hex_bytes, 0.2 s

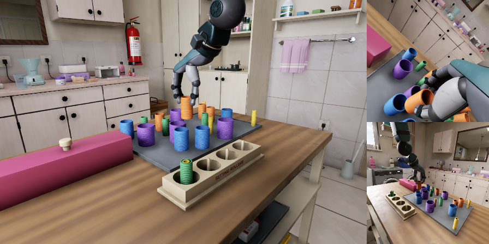R 7 122 589, 0 100 1, -67 -1 74, 27, tips 15 25 124, 24 67 125, 6 69 126. Camera 274, -1 30 95, 100 2 0

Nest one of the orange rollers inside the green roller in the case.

9A06508017FD7FC719DE7800800800800800800800800800
